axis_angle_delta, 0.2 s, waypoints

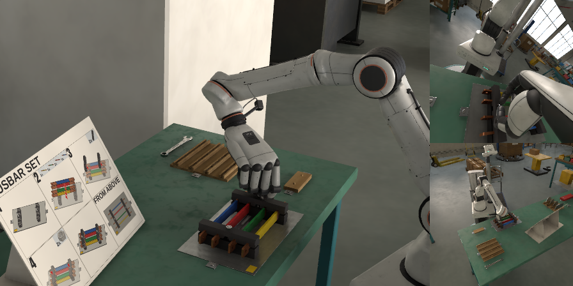R 477 188 917, -7 1 -100, -99 15 7, 0, tips 24 52 154, 26 80 157, 9 64 90, -14 61 80, -31 59 72. Base. Camera -545 1387 1772, 64 -65 -41, -70 -72 4

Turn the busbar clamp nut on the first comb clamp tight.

position: -0.1 -0.2 -0.2; rotation: -0.07 0.06 1.00 1.0; thumb: 0.0 0.0 -0.1; index: 0.1 -0.1 -0.1; middle: 0.0 0.0 0.0; ring: 0.0 0.0 -0.1; little: 0.0 0.0 0.0
base: 0.0 0.0 0.0
